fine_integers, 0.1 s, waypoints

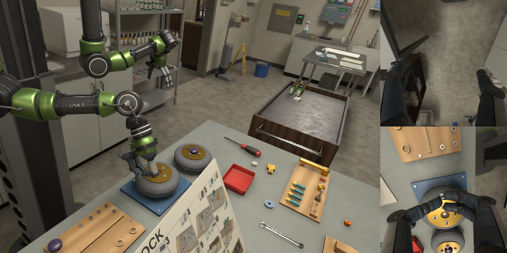R 480 -4 108, -6 0 -100, -98 19 5, 1, tips 0 -11 128, 12 8 131, -12 6 130. L 167 551 193, 4 13 -99, -98 17 -1, 126, tips 0 75 145, 12 -74 147, -12 -74 147. Base. Camera 837 -486 648, -35 79 -50, 88 46 12
47980,-350,10766,19659,-23941,-550,83,0,-1091,12841,1152,806,13081,-1151,599,12966,16680,55075,19304,-19479,23163,1190,12610,0,7517,14543,1151,-7408,14653,-1152,-7408,14653,0,0,0

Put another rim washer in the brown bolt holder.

46366,-7573,10704,15997,-26644,-233,0,0,-891,12714,1151,527,12974,-1152,657,12889,16620,55013,19339,-19371,23208,1243,12610,0,7519,14542,1152,-7410,14652,-1152,-7410,14652,33,26,1
